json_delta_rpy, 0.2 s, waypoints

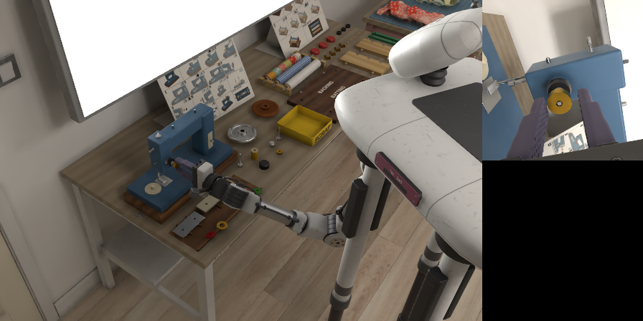R 657 454 177, 87 50 1, 1 -3 100, 32. Base. Camera -520 745 1266, 69 -29 -66, -39 -92 0

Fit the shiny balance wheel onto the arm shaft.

{"arm": {"position": {"x": -8.5, "y": -5.6, "z": 19.1}, "rotation": {"roll": -0.5, "pitch": -5.9, "yaw": 2.6}, "grip": 0.45}, "base": {"forward": -0.1, "left": 0.3, "turn_left": 0.0}}
